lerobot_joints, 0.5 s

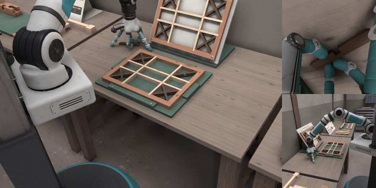R joints -40 56 79 0 45 -3, 545 402 3, 0 0 -100, 74 67 -1, 17, tips 0 -17 132, 104 -33 137, 9 13 132, -9 13 132, -104 -34 137. Torso joints 622. Base. Camera -15 -822 769, 33 70 -63, 87 -48 -8
{"j1.pos": -39.5, "j2.pos": 56.2, "j3.pos": 78.6, "j4.pos": 0.1, "j5.pos": 45.4, "j6.pos": -2.6, "grip.pos": 11, "thumb_x.pos": 0.0, "thumb_y.pos": -17.1, "thumb_z.pos": 131.9, "index_x.pos": 103.8, "index_y.pos": -33.0, "index_z.pos": 137.3, "middle_x.pos": 8.6, "middle_y.pos": 13.3, "middle_z.pos": 132.4, "ring_x.pos": -9.0, "ring_y.pos": 13.4, "ring_z.pos": 132.4, "little_x.pos": -103.7, "little_y.pos": -33.6, "little_z.pos": 137.2, "t1.pos": 621.8, "forward.pos": 0.0, "left.pos": 0.0, "turn_left.pos": 0.0}

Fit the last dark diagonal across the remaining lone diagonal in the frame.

{"j1.pos": -39.5, "j2.pos": 52.8, "j3.pos": 80.3, "j4.pos": 0.1, "j5.pos": 46.9, "j6.pos": -3.2, "grip.pos": 1, "thumb_x.pos": 0.0, "thumb_y.pos": -13.4, "thumb_z.pos": 129.0, "index_x.pos": 100.4, "index_y.pos": -32.2, "index_z.pos": 139.8, "middle_x.pos": 7.4, "middle_y.pos": 9.9, "middle_z.pos": 129.5, "ring_x.pos": -8.0, "ring_y.pos": 8.4, "ring_z.pos": 130.4, "little_x.pos": -99.9, "little_y.pos": -32.7, "little_z.pos": 140.0, "t1.pos": 621.8, "forward.pos": 0.1, "left.pos": 0.0, "turn_left.pos": 0.0}
